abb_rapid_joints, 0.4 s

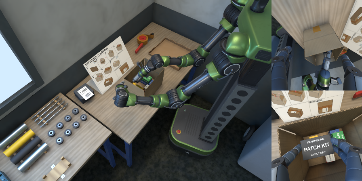R joints -44 27 85 -5 -65 147, 590 177 195, 42 -18 -89, -39 -92 0, 75, tips 0 -46 145, 12 44 146, -12 47 147. L joints 33 32 79 67 -102 148, 586 356 251, -13 -62 -78, 84 -49 25, 126, tips 0 75 146, 12 -74 147, -12 -74 146. Torso joints 657. Base. Camera 246 1070 1368, 22 -54 -82, -92 -39 1
T_ROB_R: MoveAbsJ [-43.9,26.7,85.5,-4.5,-65.1,146.6], vmax, fine, tool0;
T_ROB_R: g_MoveTo 74.9;
T_ROB_R: Set_thumb [0.0,-46.3,145.2];
T_ROB_R: Set_index [11.5,44.3,146.4];
T_ROB_R: Set_middle [-11.5,47.1,146.5];
T_ROB_L: MoveAbsJ [32.8,31.8,79.5,66.8,-102.0,147.7], vmax, fine, tool0;
T_ROB_L: g_MoveTo 126.1;
T_ROB_L: Set_thumb [0.0,75.2,145.6];
T_ROB_L: Set_index [11.5,-74.1,146.5];
T_ROB_L: Set_middle [-11.5,-74.1,146.4];
Set_torso [657.2];
Set_base [0.0,0.0,0.0];

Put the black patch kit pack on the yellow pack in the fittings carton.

T_ROB_R: MoveAbsJ [-44.3,25.0,74.9,-4.8,-52.2,147.6], vmax, fine, tool0;
T_ROB_R: g_MoveTo 60.0;
T_ROB_R: Set_thumb [0.0,-35.2,145.2];
T_ROB_R: Set_index [11.5,34.7,145.6];
T_ROB_R: Set_middle [-11.5,36.3,146.3];
T_ROB_L: MoveAbsJ [32.9,31.8,79.4,66.8,-102.0,147.7], vmax, fine, tool0;
T_ROB_L: Set_index [11.5,-74.0,146.6];
T_ROB_L: Set_middle [-11.5,-74.0,146.4];
Set_base [-0.1,0.2,0.0];
